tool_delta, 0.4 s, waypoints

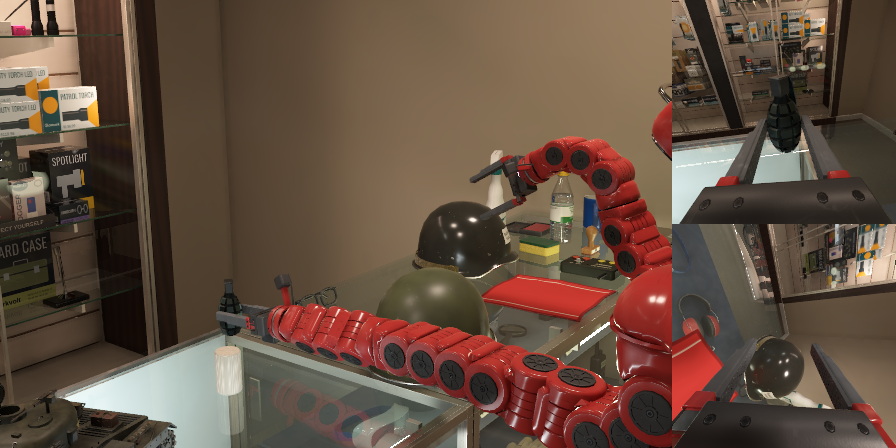R 320 372 1815, -62 51 60, -19 -84 51, 80. L -219 552 1575, -72 9 68, 69 0 73, 49. Camera 1577, 0 23 97, 100 2 0

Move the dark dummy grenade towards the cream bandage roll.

R500500500500500500500 L562483455483501501490
